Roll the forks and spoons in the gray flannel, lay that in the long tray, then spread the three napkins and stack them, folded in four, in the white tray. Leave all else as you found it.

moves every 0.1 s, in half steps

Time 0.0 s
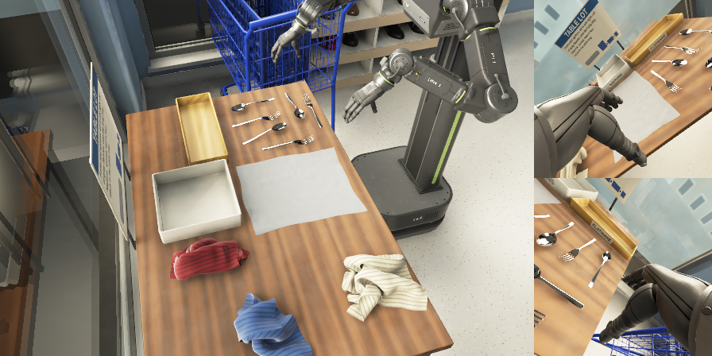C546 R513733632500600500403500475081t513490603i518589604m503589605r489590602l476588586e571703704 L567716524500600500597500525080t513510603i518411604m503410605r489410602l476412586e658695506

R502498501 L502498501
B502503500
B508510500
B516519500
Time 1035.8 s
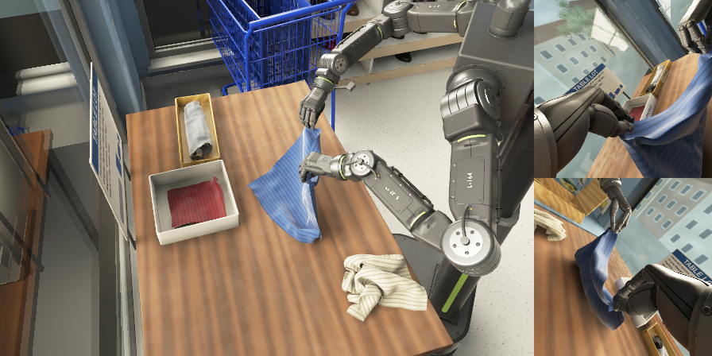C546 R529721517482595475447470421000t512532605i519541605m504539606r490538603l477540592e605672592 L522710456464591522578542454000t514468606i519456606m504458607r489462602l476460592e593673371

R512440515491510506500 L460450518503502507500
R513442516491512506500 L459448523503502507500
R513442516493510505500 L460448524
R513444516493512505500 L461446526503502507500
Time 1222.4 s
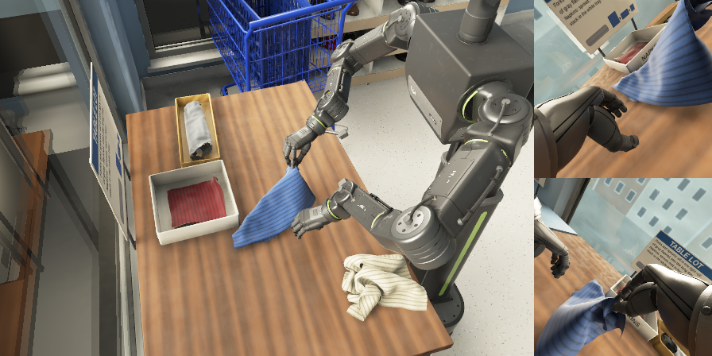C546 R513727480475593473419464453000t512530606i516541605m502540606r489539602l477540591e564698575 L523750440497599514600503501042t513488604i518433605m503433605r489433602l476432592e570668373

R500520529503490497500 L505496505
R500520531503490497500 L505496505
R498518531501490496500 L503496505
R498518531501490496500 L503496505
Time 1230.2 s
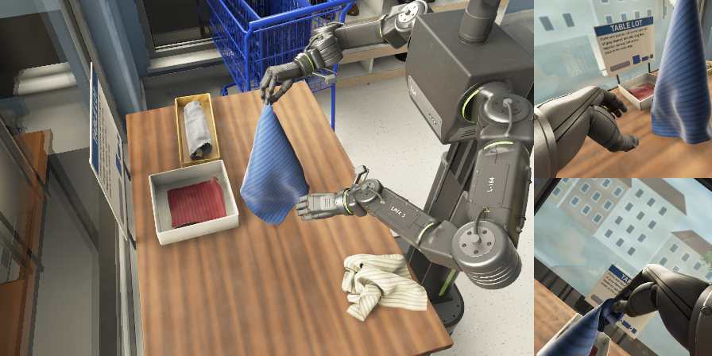C546 R496671484448579467427439470000t512530606i516542605m502540606r489539602l477540591e546681574 L524721436480585548598517511042t513488604i518433605m503433605r489433602l476432592e592659358

hold
hold
hold
hold
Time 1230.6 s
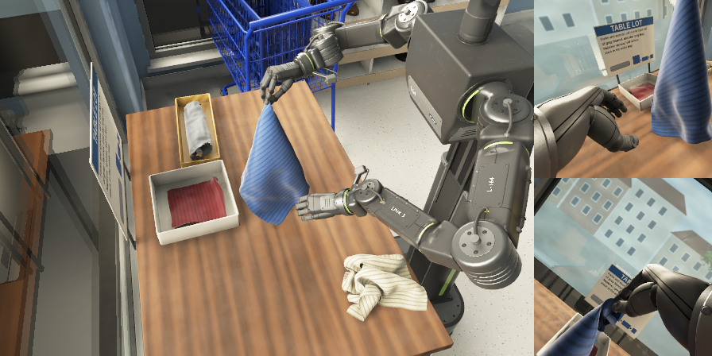C546 R497671484448579467427439470000t512530606i516542605m502540606r489539602l477540591e546681575 L524721436480585548598517511042t513488604i518433605m503433605r489433602l476432592e592659358

hold
hold
hold
hold
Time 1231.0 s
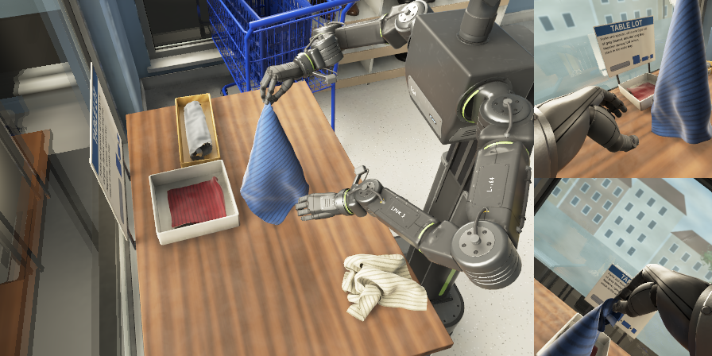C546 R497671484448579467427439470000t512530606i516542605m502540606r489539602l477540591e546681575 L524721436480585548598517511042t513488604i518433605m503433605r489433602l476432592e592659358

hold
hold
hold
hold
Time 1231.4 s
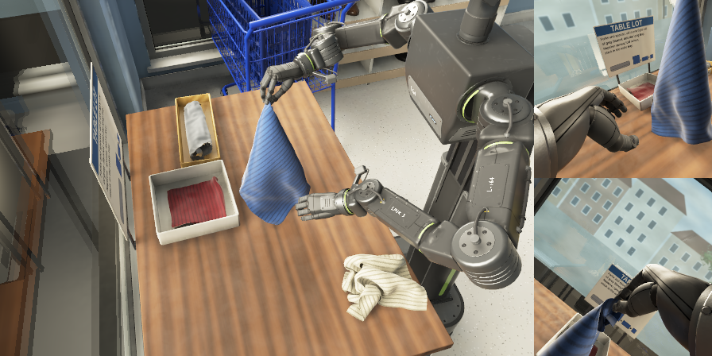C546 R497671484448579467427439470000t512530606i516542605m502540606r489539602l477540591e546681575 L524721436480585548598517511042t513488604i518433605m503433605r489433602l476432592e592659358

hold
hold
hold
hold
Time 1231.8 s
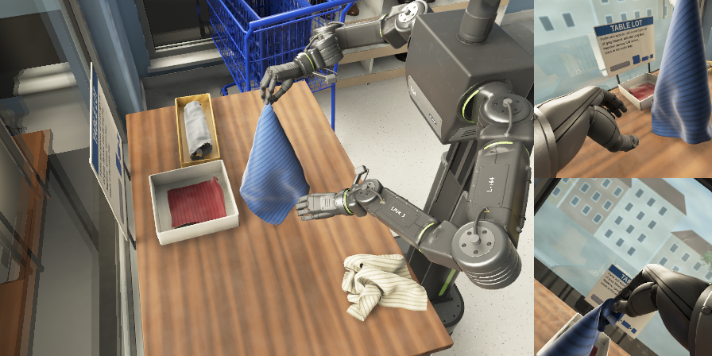C546 R497671484448579467427439470000t512530606i516542605m502540606r489539602l477540591e546681575 L524721436480585548598517511042t513488604i518433605m503433605r489433602l476432592e592659358

hold
hold
hold
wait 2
R502496501 L502494501
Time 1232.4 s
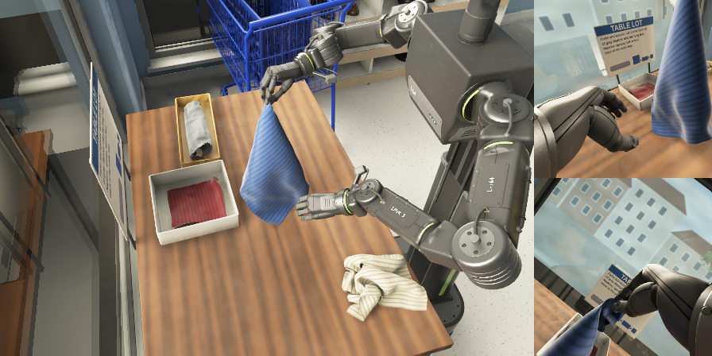C546 R497671484448579467427439470000t512530606i516542605m502540606r489539602l477540591e546681575 L524721436480585548598517511042t513488604i518433605m503433605r489433602l476432592e592659358

R502484501e499482502 L502482501e498482501
R502464501e499464502 L502464501e498464501
R504446501e499448502 L502448501e498446501
R504436501e498442499 L504438501e498440499
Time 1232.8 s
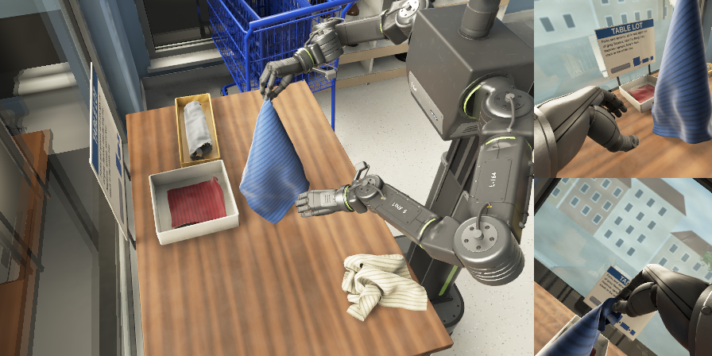C546 R496666484448579467427439470000t512530606i516542605m502540606r489539602l477540591e546676575 L524716436480585548598517511042t513488604i518433605m503433605r489433602l476432592e591654358

R504434501e496440499 L502434501e498438499
R502440501e500444500 L502440501e498442499
R502456501e504454501 L502456501e498454501
Re504472501 Le496474501
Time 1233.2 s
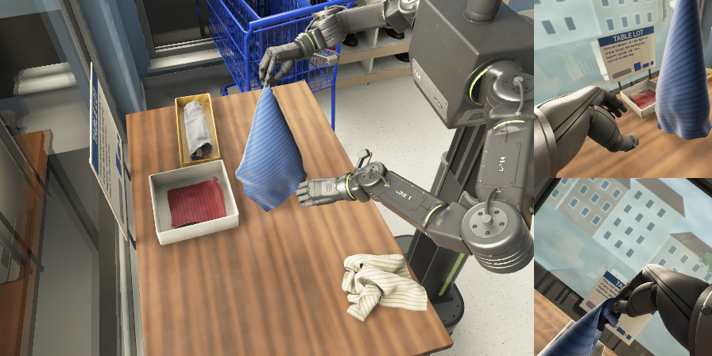C546 R497656484448579467427439470000t512530606i516542605m502540606r489539602l477540591e546667575 L524706436480585548598517511042t513488604i518433605m503433605r489433602l476432592e592644358

hold
hold
hold
hold
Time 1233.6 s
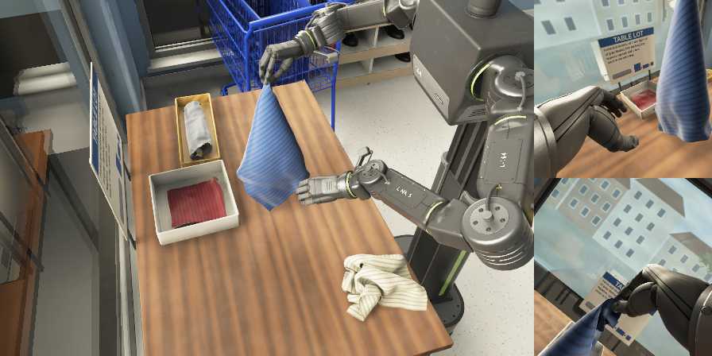C546 R496655484448579467427439470000t512530606i516542605m502540606r489539602l477540591e546665575 L524705436480585548598517511042t513488604i518433605m503433605r489433602l476432592e591643358

hold
B499499500
B493495500
B481486500
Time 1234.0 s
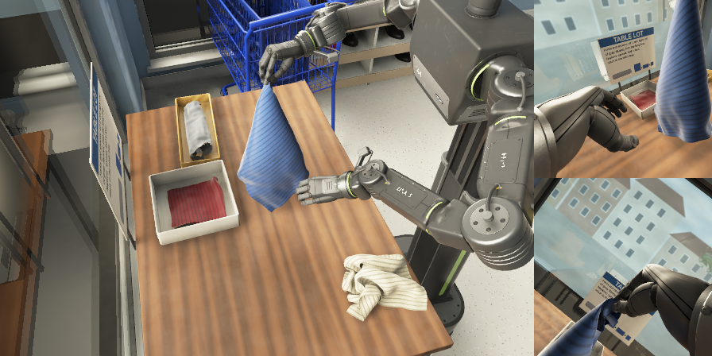C546 R497655484448579467427439470000t512530606i516542605m502540606r489539602l477540591e547665576 L524705436480585548598517511042t513488604i518433605m503433605r489433602l476432592e592643359

B468477500
B459470501
B456467501
B458468501
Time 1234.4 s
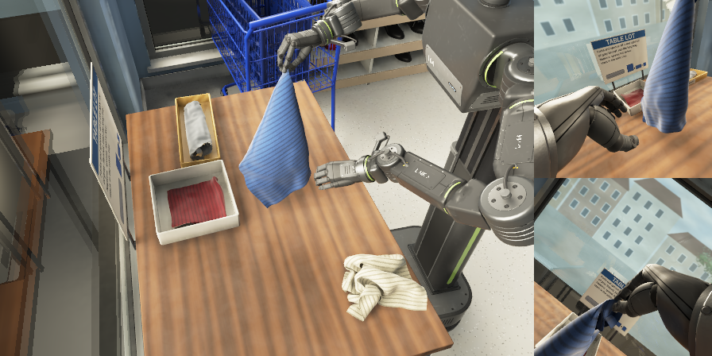C546 R511655499447578467427438470000t512530606i516542605m502540606r489539602l477540591e560665590 L538705451480585548598517511042t513488604i518433605m503433605r489433602l476432592e605643372

B466474500
R490504491500500500500 B478484500
hold
hold
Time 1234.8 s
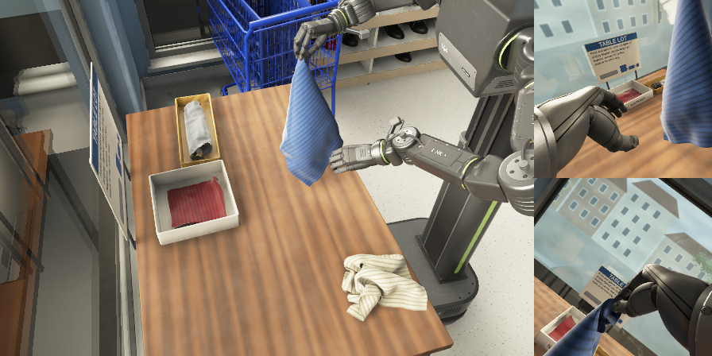C546 R519655509447578466427438470000t512530606i516542605m502540606r489539602l477540591e568666598 L547705461479585548598517511042t513488604i518433605m503433605r489433602l476432592e614643382

hold
hold
R508496508
hold
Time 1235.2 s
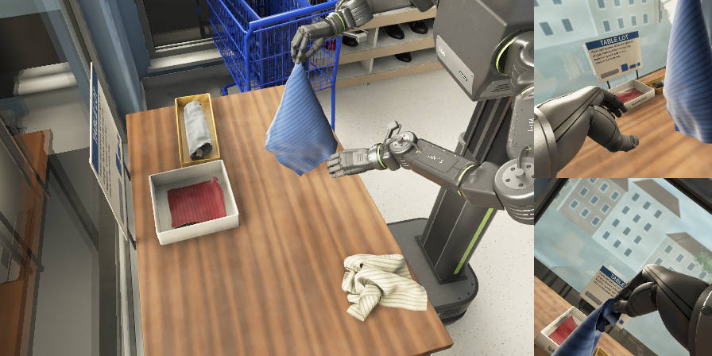C546 R518655507448578467427438470000t512530606i516542605m502540606r489539602l477540591e568665599 L545705459480585548598517511042t513488604i518433605m503433605r489433602l476432592e613643381

hold
L500500500
hold
hold
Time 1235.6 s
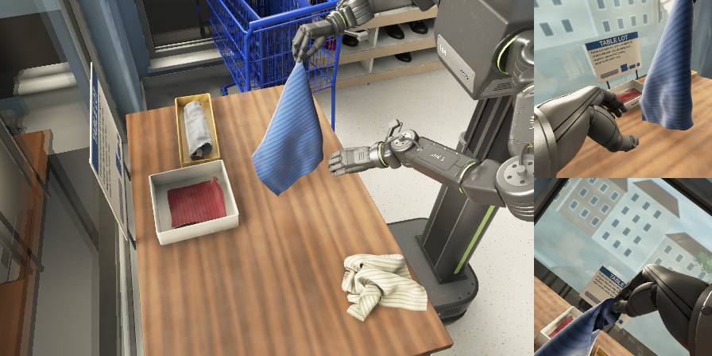C546 R518655507447578467427438470000t512530606i516542605m502540606r489539602l477540591e568666599 L546705460480585548598517511042t513488604i518433605m503433605r489433602l476432592e613643381

hold
hold
hold
hold
